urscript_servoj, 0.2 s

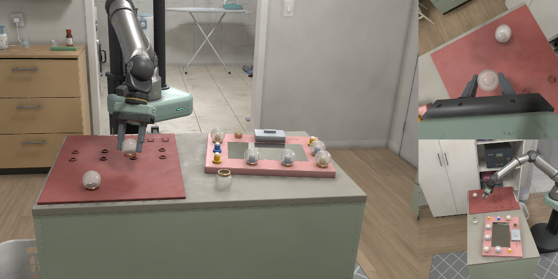R joints 49 47 28 77 -45 43 -130, 620 -402 84, 25 -34 -91, -81 -59 0, 46. Torso joints 502. Base. Camera 1679 -989 563, -72 60 -35, 63 78 3
servoj([0.8534, 0.8182, 0.4948, 1.3478, -0.7803, 0.7556, -2.2638])
rq_move(149)
set_torso([0.502])
set_base([0.000, 0.000, 0.0000])

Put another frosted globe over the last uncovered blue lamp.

servoj([0.7742, 0.8203, 0.5179, 1.2939, -0.7859, 0.8384, -2.2006])
rq_move(179)
set_base([0.000, 0.000, -0.0001])
